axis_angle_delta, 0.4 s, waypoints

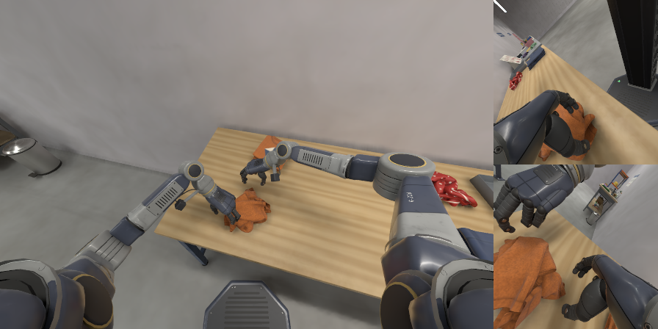R 543 -32 921, 0 0 -100, 24 97 0, 62, tips 15 9 124, 24 86 125, 6 86 125, -10 40 66, -22 39 59. L 386 87 911, 0 1 -100, 44 90 1, 62, tips 15 -8 125, 23 -85 125, 6 -85 125, -10 -40 66, -21 -39 60. Base. Head 0 49. Camera 112 0 1533, 66 0 -75, 0 -100 0

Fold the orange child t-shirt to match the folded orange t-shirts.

right position: 1.0 1.5 -1.8; rotation: 0.00 -0.02 1.00 4.5; gripper: 6.2; thumb: 0.0 0.0 0.0; index: 0.0 0.0 0.0; middle: 0.0 0.0 0.0; ring: 0.0 0.0 0.0; little: 0.1 -0.1 0.1
left position: -0.7 -1.5 -1.7; rotation: -0.05 0.02 -1.00 9.0; gripper: 6.2; thumb: 0.0 0.0 0.0; index: 0.0 0.0 0.0; middle: 0.0 0.0 0.0; ring: 0.0 0.0 0.0; little: 0.0 0.0 0.1
base: 0.0 0.0 0.0
head: 0.2 0.0
